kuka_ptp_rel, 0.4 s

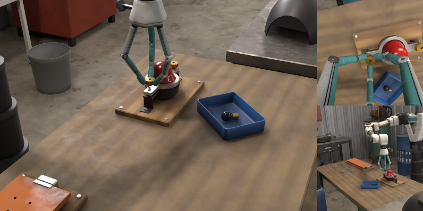R joints 81 19 -95 85 -99 81 -158, 494 42 93, 0 0 -100, 70 71 0, 20, tips 0 -15 198, 14 7 199, -15 8 199. Torso joints 473. Camera 892 -820 577, -34 79 -51, 92 39 -1

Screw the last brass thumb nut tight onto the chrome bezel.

PTP_REL {A1 -0.53, A2 -0.11, A3 -0.29, A4 -0.28, A5 -0.44, A6 -0.51, A7 -0.05}
GRIP(4.5)
SET_index({index_x -0.4, index_y 1.0, index_z -0.6})
SET_middle({middle_x 1.5, middle_y -0.9, middle_z -0.8})
